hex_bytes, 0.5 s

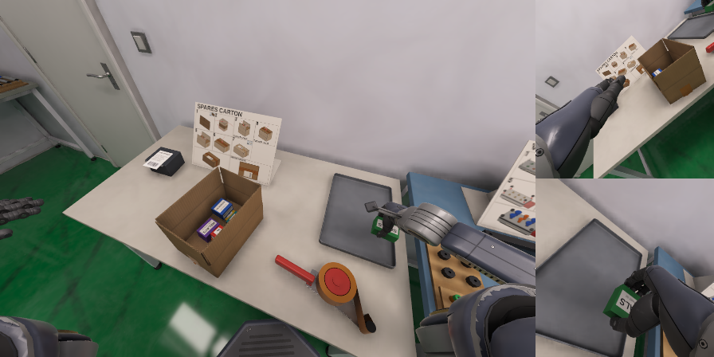R 370 560 309, 0 100 0, 43 0 90, 48, tips 17 15 124, 21 79 125, 4 78 125, -13 77 121, -28 76 109. L -513 364 141, 14 97 22, -51 26 -82, 30, tips 56 -104 74, 27 -144 97, 4 -153 102, -18 -145 97, -40 -123 85. Base. Head -3 47. Camera 1426, 0 73 68, 100 0 0

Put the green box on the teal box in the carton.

99B77F28A7F57FC83CA3D7E677082480284980B7F98238067FC80D804800800800800800800800800800B0F800800800800800800800800800800800800800800800800800800800800
